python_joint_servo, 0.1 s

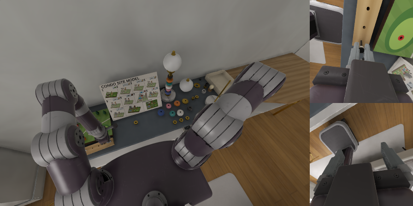R joints 69 9 52 120 -16 -1 -38, 139 -389 139, 1 -1 -100, -26 -97 0, 94. L joints 0 47 21 120 0 -9 92, 337 190 66, 1 0 -100, 100 4 1, 13. Torso joints 765. Base. Camera 8 -25 868, 52 -19 -83, -34 -94 0
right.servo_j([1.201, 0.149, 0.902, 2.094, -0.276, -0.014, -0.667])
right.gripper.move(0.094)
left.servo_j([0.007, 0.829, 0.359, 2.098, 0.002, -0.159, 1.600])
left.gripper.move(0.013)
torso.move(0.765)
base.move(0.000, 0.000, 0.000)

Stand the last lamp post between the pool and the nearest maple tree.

left.servo_j([0.008, 0.827, 0.358, 2.099, -0.001, -0.157, 1.602])
left.gripper.move(0.000)
